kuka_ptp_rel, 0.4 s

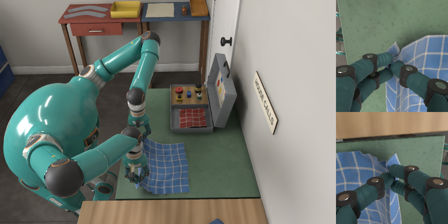R joints 151 73 -114 130 -71 67 69, 394 -157 80, 1 -1 -100, -99 -15 -1, 0, tips 0 -7 146, 12 5 147, -12 5 146. L joints 145 57 -99 130 -71 68 105, 352 62 82, 0 -1 -100, 99 16 0, 0, tips 0 7 146, 12 -7 146, -12 -5 147. Torso joints 356. Base. Camera 649 -796 1014, -14 74 -66, 98 17 -2

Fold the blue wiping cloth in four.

R: PTP_REL {A1 -4.77, A2 -1.14, A3 -2.94, A4 5.45, A5 -9.38, A6 -5.32, A7 7.28}
L: PTP_REL {A1 -2.88, A2 -4.12, A3 -3.88, A4 3.98, A5 -8.37, A6 -5.21, A7 8.14}
L: GRIP(0.2)
